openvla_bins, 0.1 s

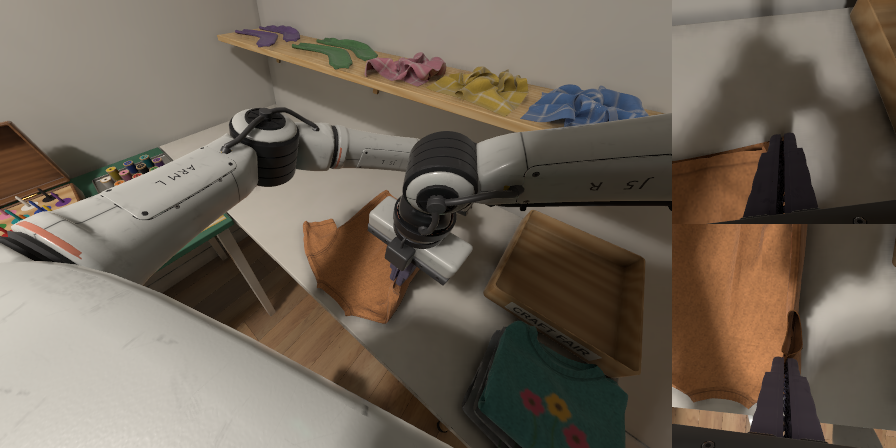R 120 99 427, 8 56 82, 71 55 -45, 3. L 304 -14 614, 45 41 79, 65 45 -61, 3. Base. Head 24 49. Camera 1281, 0 -65 -76

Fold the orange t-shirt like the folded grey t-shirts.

123 125 132 130 129 127 0 126 128 130 126 132 128 0 128 128 128 128 128
